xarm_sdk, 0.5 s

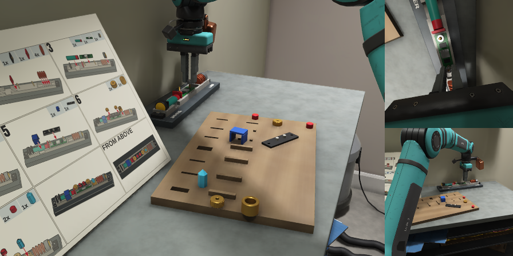R 868 -375 62, 0 0 -100, 96 29 0, 13. Camera 218 395 358, 58 -71 -40, -77 -64 1
arm.set_servo_cartesian([867.7, -374.8, 62.4, 180.0, 0.0, 107.1])
arm.set_gripper_position(97)

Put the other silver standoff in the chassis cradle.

arm.set_servo_cartesian([867.0, -374.6, 51.5, 180.0, 0.0, 107.1])
arm.set_gripper_position(58)
